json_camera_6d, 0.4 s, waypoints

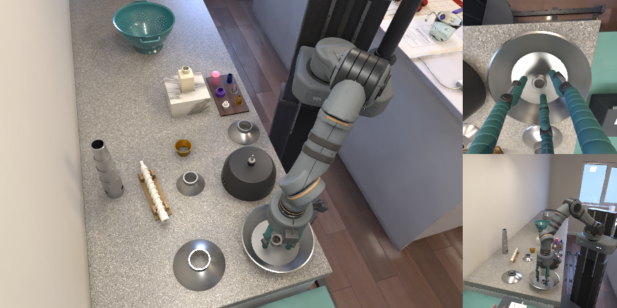R 126 234 944, -6 58 81, 85 46 -26, 58. Base. Camera 912, 8 -59 -80
{"arm": {"position": [0.126, 0.234, 0.944], "rotation": [0.530, -0.670, 0.519, 0.846, 0.464, -0.263], "gripper": 0.058}, "base": [0.000, 0.000, 0.000]}

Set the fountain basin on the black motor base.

{"arm": {"position": [0.126, 0.236, 0.949], "rotation": [0.529, -0.664, 0.528, 0.846, 0.463, -0.265], "gripper": 0.058}, "base": [0.000, 0.000, 0.000]}
